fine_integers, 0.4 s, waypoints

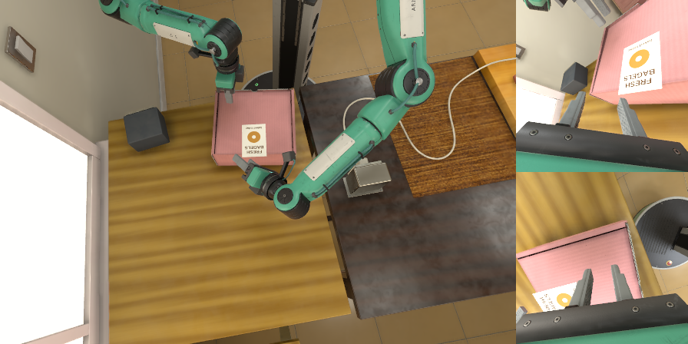R 454 17 1037, 11 -1 -99, -94 -34 -10, 29. L 631 157 1029, -33 -84 -43, -31 52 -80, 50. Base. Camera 849 352 1782, -26 -18 -95, -45 89 -5
45423,1702,103651,-25220,17795,-1452,2877,63094,15673,102896,1424,-23266,13410,5017,0,0,0

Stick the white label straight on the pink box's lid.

42020,5733,101575,-26003,16956,-377,1177,62386,17426,100600,-5396,-22907,16160,3317,13,-8,-3
